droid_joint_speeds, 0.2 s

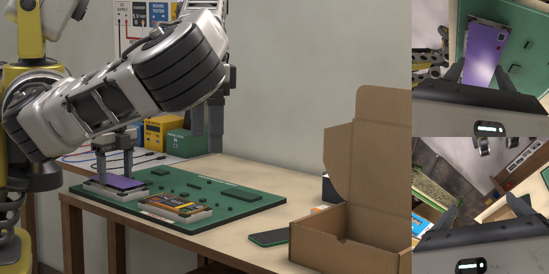R joints 124 55 -89 125 -58 101 -106, 300 -190 288, 0 0 -100, 0 100 0, 110. L joints 103 117 -113 128 79 -84 -46, 221 452 52, 0 0 -100, 85 53 0, 69. Torso joints 373. Base. Camera 50 -1222 521, 23 95 -21, 97 -24 0

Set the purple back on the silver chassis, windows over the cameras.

[0.00, 0.00, 0.00, 0.01, 0.00, 0.00, 0.00, 0.00, -0.03, 0.02, -0.03, 0.00, -0.03, 0.05, -0.01, 0.40, 0.000, 0.000, 0.000, 0.00]
